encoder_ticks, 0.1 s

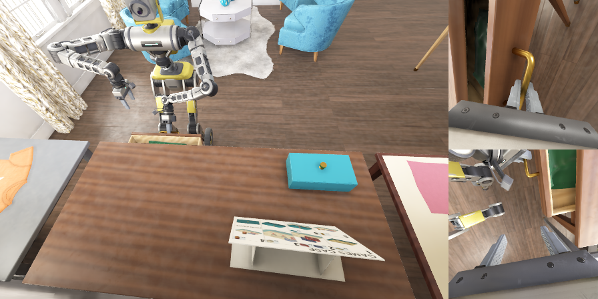R joints 103 45 -106 126 93 -79 -10, 342 -142 910, 0 0 -100, 100 -2 0, 70. L joints 55 23 -108 107 6 -80 16, 400 49 704, 66 0 -75, -75 1 -66, 12. Torso joints 372. Base. Camera 1187 513 1674, -57 -9 -82, -7 100 -6
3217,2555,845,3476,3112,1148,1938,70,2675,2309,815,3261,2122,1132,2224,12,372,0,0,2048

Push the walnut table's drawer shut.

3216,2555,845,3474,3112,1148,1936,70,2692,2289,813,3160,2053,1196,2234,0,372,0,0,2048
